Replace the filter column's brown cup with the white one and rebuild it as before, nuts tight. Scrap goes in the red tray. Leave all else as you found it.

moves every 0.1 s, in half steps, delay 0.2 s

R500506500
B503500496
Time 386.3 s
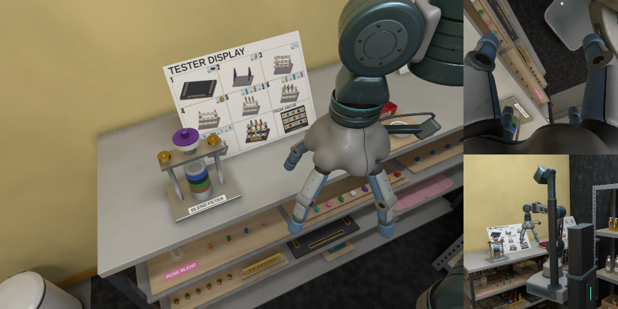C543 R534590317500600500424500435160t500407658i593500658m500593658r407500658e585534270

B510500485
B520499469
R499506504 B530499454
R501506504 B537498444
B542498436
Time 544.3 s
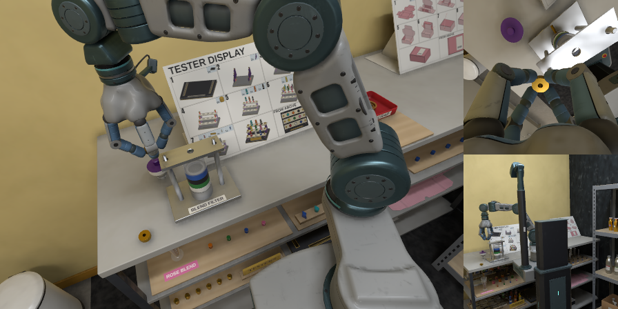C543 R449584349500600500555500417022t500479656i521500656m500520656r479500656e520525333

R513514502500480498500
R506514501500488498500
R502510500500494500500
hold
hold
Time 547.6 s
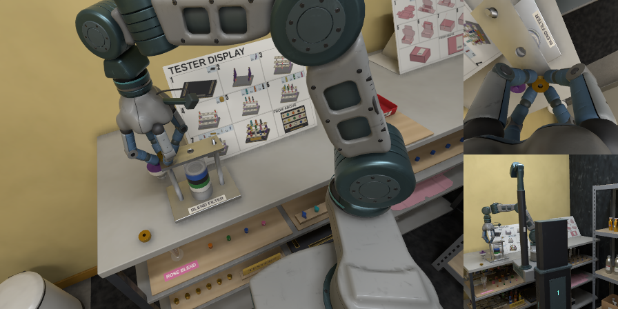C543 R452591349500600501409500458022t500479656i520500656m500521656r479500656e523523332

R504502501498614500500
R504502501500614500500i492499496m499490496r510499496
R504500499500614500500m499490496r509499496
R504500499500614500500m499490496
R504502499500614500500m499490495
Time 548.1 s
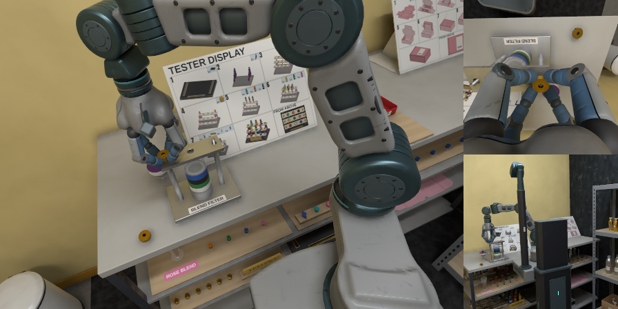C543 R452591349500600501418499557022t500479656i521500656m500521656r479500656e523524332

R504500499500614500500
R504500499498614500500
R504500499498614500500
R504500499500610500500
R504500499500592500500
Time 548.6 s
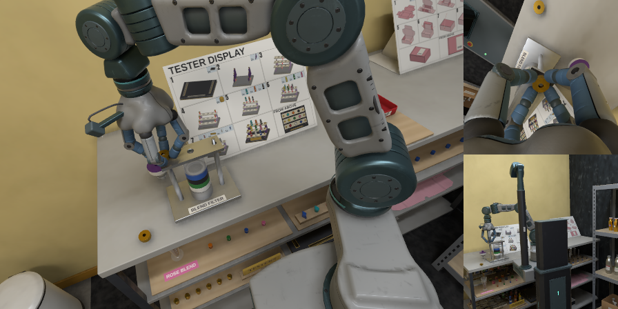C543 R453591349500600500509500600022t500479656i521500656m500521656r479500656e523524332

R502500500500568500500t500504498i493500497m499493497r506500497
R502500500500536500500t500501499i498500499m500498499r502500499
R502500500500512500500t500499500i501500500m500501500r499500500
Rt500497500i503500500m500503500r497500500
Rt500497500i503500500m500504500r497500500
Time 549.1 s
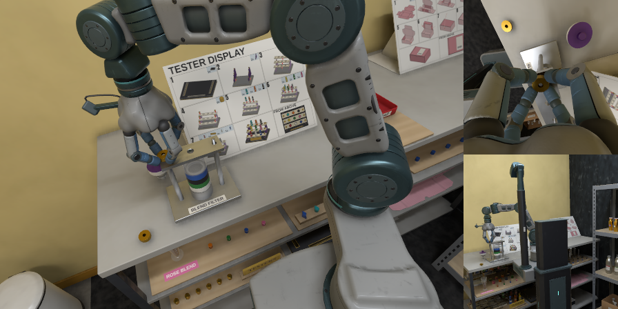C543 R453591349500600500565500576024t500478656i522500657m500521656r479500656e523523332

Rm500503500r497500500
Ri502500500m500503500r497500500
Rt500498501i502500501m500503501r497500501
Rt500498501i503500501m500503501r497500501
Rt500498501
hold
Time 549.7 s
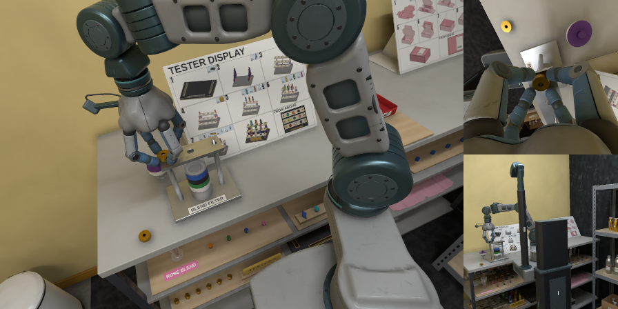C543 R453591349500600500565500576034t500473657i527500657m500527657r473500657e523523332

Rt500499500r499500500
Rm500501500
Rt500499500r499500500
hold
R502500500500494500500
R502500500500474500500
R500498500500448500500
R500500500500418500500
R500502500500398500500
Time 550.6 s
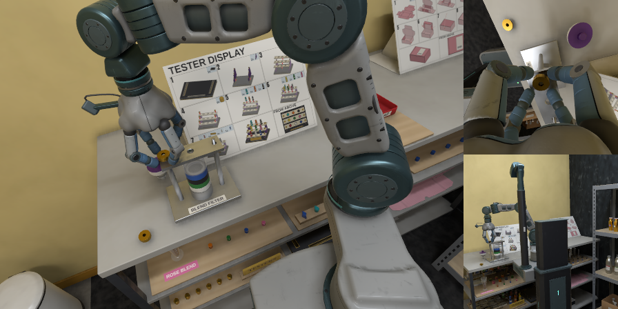C543 R453591349500600500554500584037t500472657i528500658m500528657r472500657e523523332

R500502500500388500500e500508502
R500502500500386500500
R500502500500386500500
R500500500500388500500
R500502500500388500500
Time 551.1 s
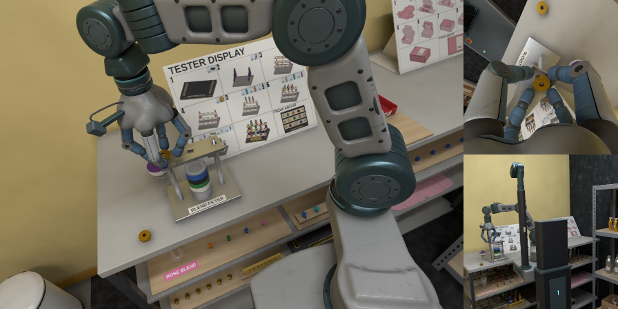C543 R453590349500600500463500593037t500472657i528500658m500528657r472500657e523524332

R500502500500386500500
R500502500502386500500
R500502502502386500500
R502502500500386500500
R502502500500388500500
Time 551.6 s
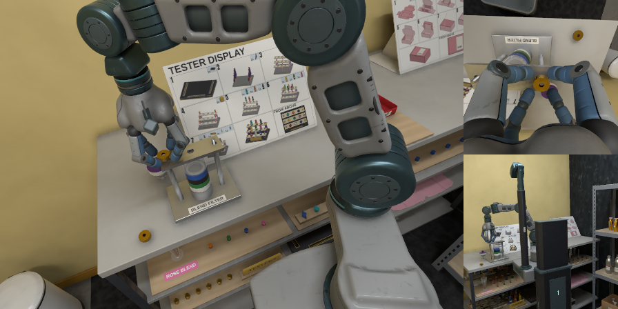C543 R453590349500600500401500515037t500472657i528500658m500528657r472500657e523524332

R500502500502388500500
R500502500502386500500
R500502498500386498500
R500502500500386498500
R500502500500386500500
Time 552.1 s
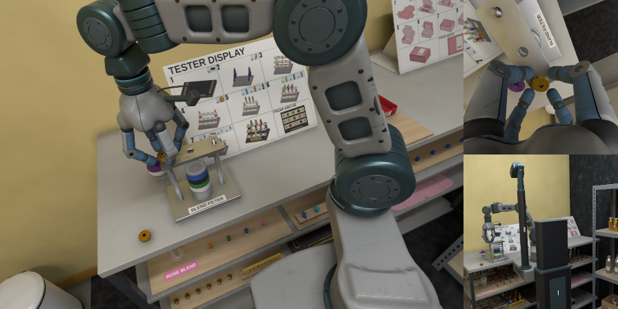C543 R453590349500600500437500422037t500472657i528500658m500528657r472500657e523524332

R500502500500386502500
R500502500500388502500
R500504500500390500500t500505500i494500500m500495500r505500500
R500506500502406500500t500511500i489500500m500489500r511500500
R500504500502430500500t500501500i497500499m500498499r503500499
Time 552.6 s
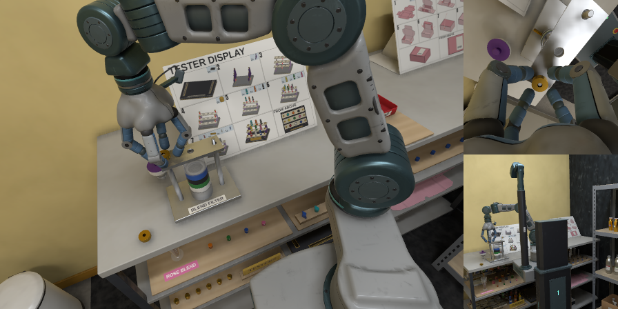C543 R453590349500600500535500406037t500472657i528500658m500528657r472500657e523524332

R502502500500462500500t500503498i493500497m500493497r507500497
R502502500500492500500t500506496i490500495m500490495r511500494e502508502
R502502500500524500500i489500495r511500495
R502502500500554500500t500504498i493500496m500494497r509500496
R500502500500582500500t500504499i494500497m500496498r507500497
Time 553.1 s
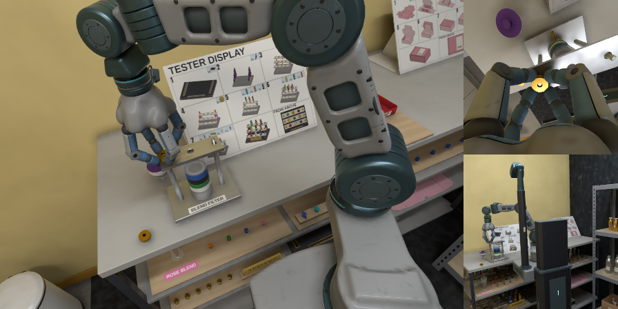C543 R453591349500600500569500428023t500478656i520500656m500520656r478500656e523525332

R500502500500604500500i493500497m500495498r509500497
R500502500500612500500t500505498i492500496m500493497r510500496
R500502502500614500500i491500496r511500495
R502502502500614500500m500492497
R502502502500614500500
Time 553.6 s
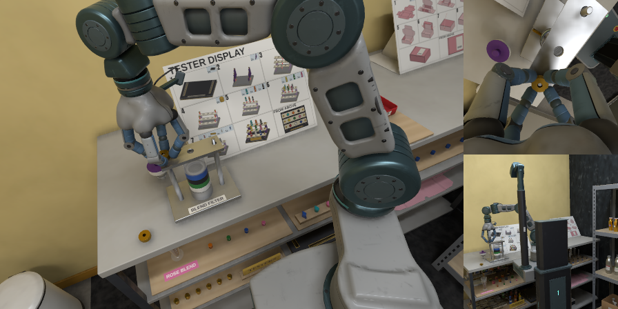C543 R453591349500600500492500400023t500478656i520500656m500520656r478500657e523524332

R502502502500614500500
R502502502500614500500
R502502502500614500500
R504502501500614500500
R504502501498614500500e503502504
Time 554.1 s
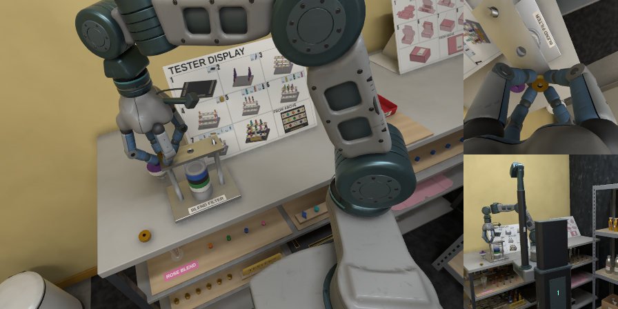C543 R452591349500600501410500456023t500479656i520500656m500520656r478500656e523524332

R504502501498614500500
R504502501500614500500
R504502501500614498500m500491496
R504502501500614500500
R506502501500614500500
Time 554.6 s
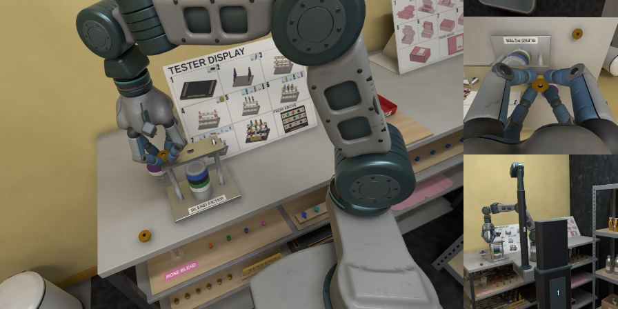C543 R452591349500600501417499556023t500479656i520500656m500521656r479500656e523524332

R506502499498614500500e503504504
R504502499498614500500r509500496
R506502499500614500500
R504502499500610498500
R504502499500594500500
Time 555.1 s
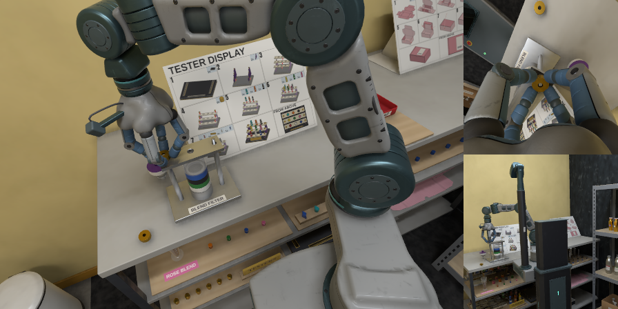C543 R452591350499600500507500600022t500478656i521500656m500520656r479500656e523524332

R504502499500570500500t500503499i492500497m500493497r507500497
R504502497500540500500t500501500i497500499m500498499r502500499
Rt500499500i501500500m500501500r499500500
Rt500497500i503500500m500504500r497500500
Ri503500500r497500500
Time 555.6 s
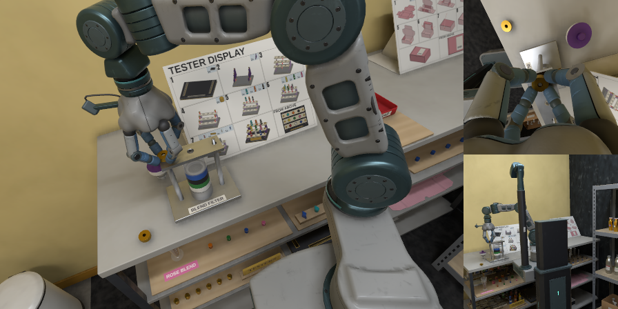C543 R453591350500600501565500576024t500477657i521500657m500520656r478500656e523523332

R502502500r497500500
hold
Rm500501500
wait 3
R500500500500494500500
R500500500500474500500
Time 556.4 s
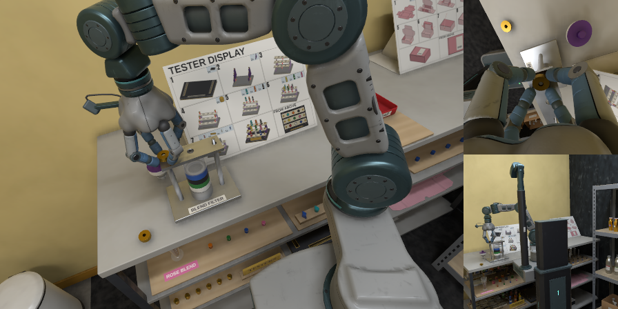C543 R453591349500600500565500576030t500475656i525500657m500524656r475500656e523523332

R500498500500448500500i501500500m500501500
R500500500500418500500t500499501i503500500m500502501r498500501
R500502500500398500500t500498501m500503501
R500502500500388500500m500503501r498500501
R500502500500386500500t500498500e501510504
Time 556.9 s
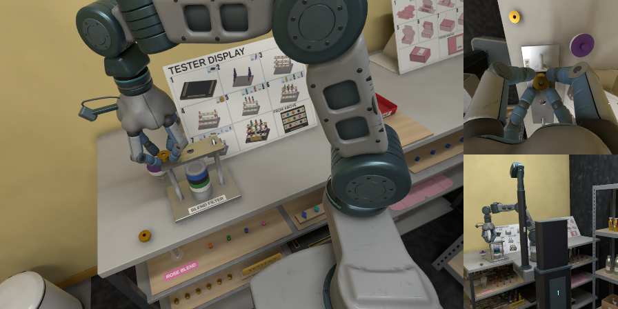C543 R453591349500600500524500597032t500474657i526500657m500526656r474500657e523523332

R500502500500386498500i501500500r499500500
R502502500500388498500r499500500
R498502500500386500500
R500502500500386500500
R502502500500386500500
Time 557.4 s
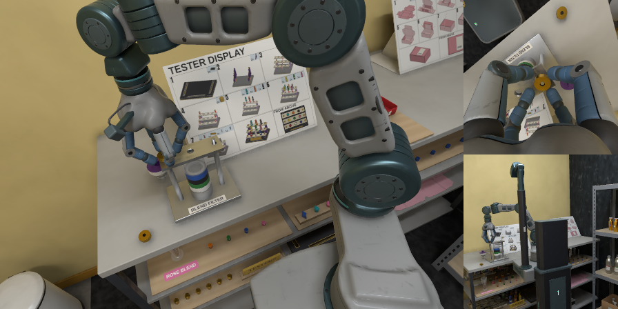C543 R453591349500600500429500570037t500472657i528500657m500528657r472500657e523524332

R500502500500388500500
R500502500500388500500
R500502500500386500500
R500502500500386500500
R500502500502386500500
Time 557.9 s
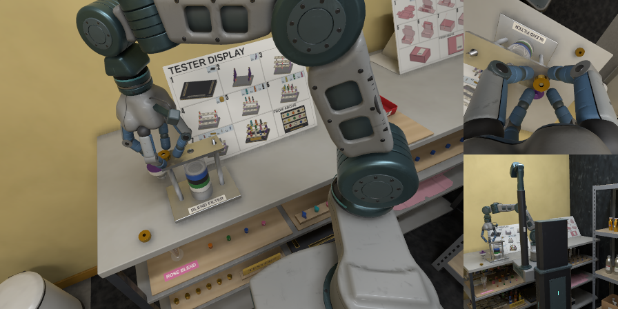C543 R453590349500600500404500474037t500472657i528500657m500528657r472500657e523524332

R500502500502386500500
R500502498500386500500
R500502500500388500500
R502502500500388500500
R502502498500386500500
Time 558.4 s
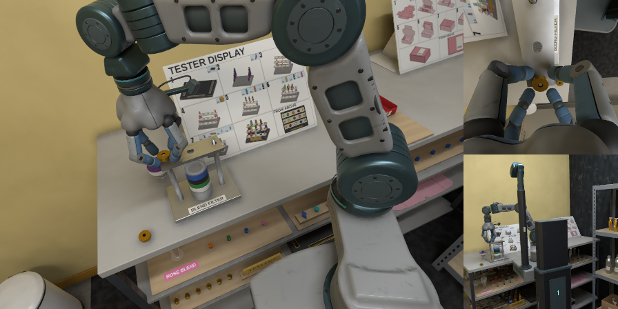C543 R453591349500600500475500403037t500472657i528500657m500528657r472500657e523524332

R500504500500390500500t500505500i495500500m500495500r505500500e500510502
R500506500500406500500t500503500i499500500m500499500r501500500
R502504500500430500500t500504499i494500498m500494498r506500498
R500504500500462500500t500505500i496500500m500496500r505500500
R500504500500492500500t500500501r504500501
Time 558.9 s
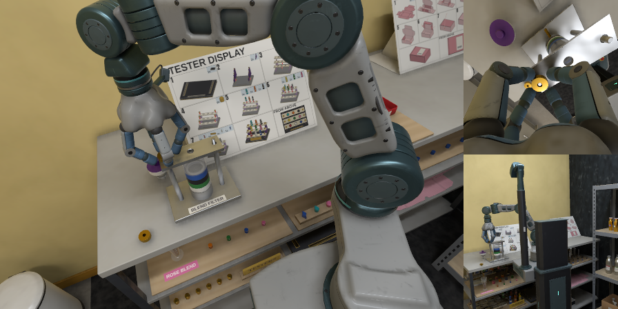C543 R453591349500600500563500422031t500475657i526500657m500525657r474500657e523525333

R500502500500524500500t500498500i498500501m500498501r498500501
R502502500500554500500i497500501m500497501
R500502502500582500500i496500500m500496500
R500502502500602500500i498500500m500498500r501500500
R500502500500612500500t500503499i496500498m500496498r507500498
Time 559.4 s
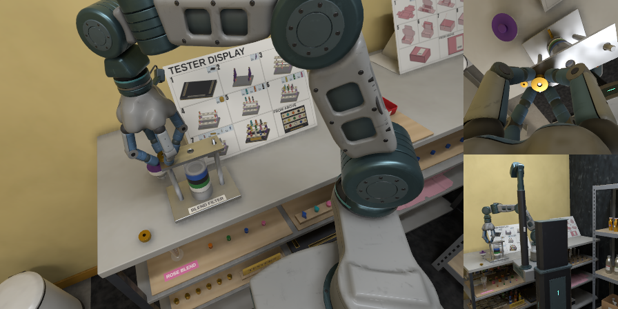C543 R453591349500600500550500413027t500475657i521500658m500521658r475500658e523525333

R498502500502614500500t500506498i492500496m500491495r512500496
R498502502502614500500t500508497i489500494m500488494r514500494
R500502502500614500500m500488494
R501502504500614502500
R501502504500614500500e502506502
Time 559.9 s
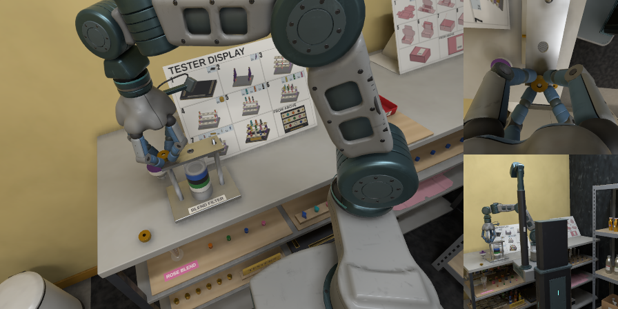C543 R453591349500600500453500412023t500478656i519500657m500520657r477500658e523524332

R503502504500616500500t500504498
R503502504500616500500
R503502504498614500500
R505500503498614500500
R507500503500614500500
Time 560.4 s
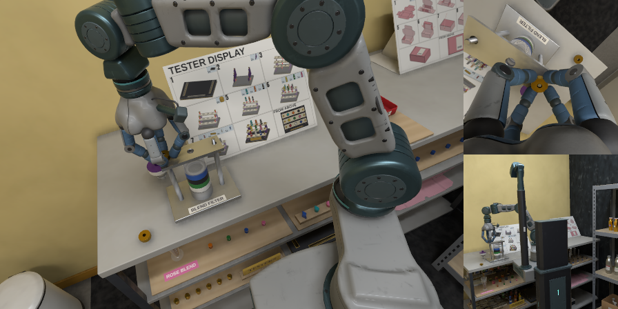C543 R452591349500600501400500497023t500478656i519500656m500520657r477500657e523524332

R507502503500614500500
R507502503500614500500
R506502501498616498500
R506502501498616498500
R508500501500614500500
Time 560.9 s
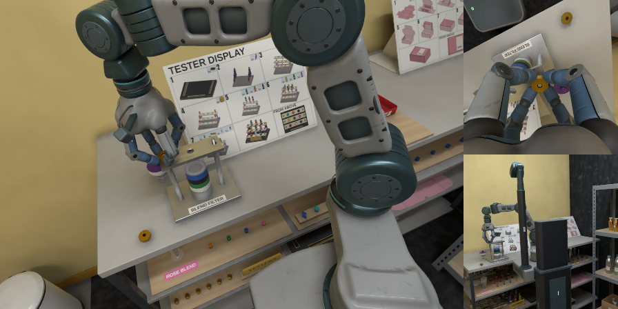C543 R452591349499600501447499585023t500478656i519500657m500520657r477500657e523524332

R508500499500614500500e504502499
R506502499500610500500e502502500
R506502499500592500500
R504500497500570500500t500504499i491501496m501492496r508501497
R504500497500540500500t500501500i497500499m500497499r503500499
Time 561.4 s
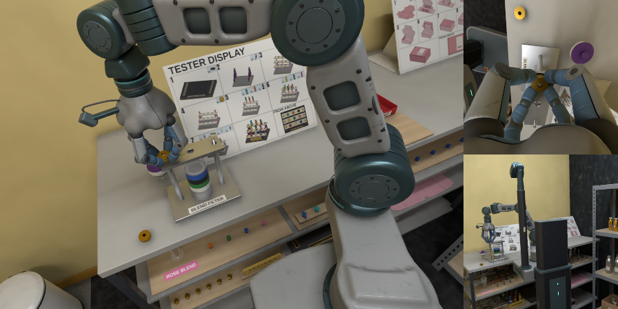C543 R452591350500600501544500590023t500478656i520500657m500520657r478500657e523524332

Rt500499500i501500500m500501500r499500500
Rt500497500i503500500m500504500r497500500
Rt500497500i503500500m500504500r496500500
hold
Rt500501500
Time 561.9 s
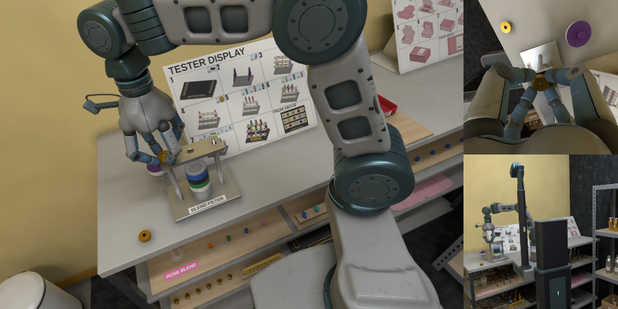C543 R453591349500600501565500576028t500475656i523500657m500522657r476500657e523523332

hold
hold
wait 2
R500502500498496500500t500499500i503500500m500503500r498500500
R500500500500474500500t500497501m500504500
R500498502500446500500i503500500
